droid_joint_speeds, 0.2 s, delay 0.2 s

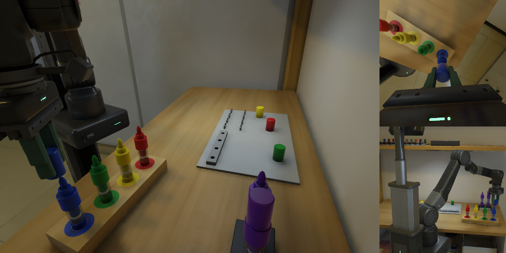R joints 26 47 59 0 74 -73, 585 -327 183, 0 0 -100, 73 -69 0, 29. Torso joints 404. Base. Camera 934 -409 370, -55 71 -44, 81 59 -5

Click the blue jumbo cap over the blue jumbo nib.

[0.00, 0.00, 0.01, 0.00, -0.01, 0.00, 0.84, 0.000, 0.000, 0.000, 0.00]
